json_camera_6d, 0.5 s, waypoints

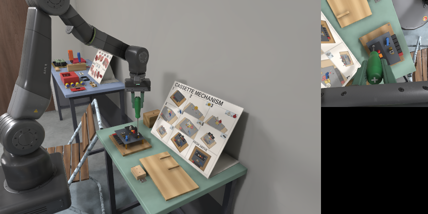R -105 -9 996, -4 92 40, -99 3 -17, 27. Camera 607, 2 -92 -40
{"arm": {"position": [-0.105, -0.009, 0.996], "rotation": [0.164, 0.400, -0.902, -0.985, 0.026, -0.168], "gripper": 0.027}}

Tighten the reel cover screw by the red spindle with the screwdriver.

{"arm": {"position": [-0.105, -0.003, 0.998], "rotation": [0.833, 0.239, -0.498, -0.552, 0.306, -0.776], "gripper": 0.016}}
